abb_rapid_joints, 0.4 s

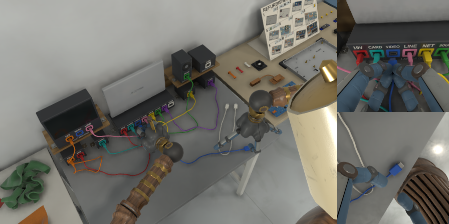R joints 73 81 -112 131 -112 80 81, 476 -316 70, 0 0 -100, -94 34 0, 32, tips 0 -26 163, 146 0 158, 0 26 162, -146 0 158. L joints 33 48 -98 97 -11 -71 -147, 812 18 43, 87 2 -50, 35 -73 58, 5, tips 0 12 179, 13 0 179, 0 -12 179, -13 0 179. Torso joints 352. Base. Camera 87 302 1184, 52 -31 -80, -56 -83 -5
T_ROB_R: MoveAbsJ [73.2,80.6,-111.9,130.8,-112.0,80.2,81.4], vmax, fine, tool0;
T_ROB_R: g_MoveTo 32.4;
T_ROB_R: Set_thumb [0.0,-26.1,163.2];
T_ROB_R: Set_index [146.0,0.0,157.6];
T_ROB_R: Set_middle [0.1,25.8,162.4];
T_ROB_R: Set_ring [-146.0,-0.2,157.6];
T_ROB_L: MoveAbsJ [32.6,48.5,-98.4,96.6,-11.1,-70.8,-146.7], vmax, fine, tool0;
T_ROB_L: g_MoveTo 5.0;
T_ROB_L: Set_thumb [0.0,12.2,179.2];
T_ROB_L: Set_index [13.2,-0.2,179.2];
T_ROB_L: Set_middle [0.4,-12.4,179.2];
T_ROB_L: Set_ring [-12.6,0.4,179.3];
Set_torso [352.1];
Set_base [0.0,0.0,0.0];

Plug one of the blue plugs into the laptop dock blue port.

T_ROB_R: g_MoveTo 32.6;
T_ROB_R: Set_thumb [0.0,-25.6,162.6];
T_ROB_R: Set_index [145.9,0.0,157.7];
T_ROB_R: Set_middle [0.2,25.2,162.2];
T_ROB_R: Set_ring [-146.0,-0.2,157.7];
T_ROB_L: MoveAbsJ [32.0,49.0,-98.7,96.2,-11.2,-71.3,-147.4], vmax, fine, tool0;
T_ROB_L: g_MoveTo 0.0;
T_ROB_L: Set_thumb [0.0,12.3,179.3];
T_ROB_L: Set_index [12.2,-0.4,179.3];
T_ROB_L: Set_middle [-10.8,4.6,168.1];
T_ROB_L: Set_ring [6.1,-8.8,168.1];
Set_base [0.1,0.0,0.0];
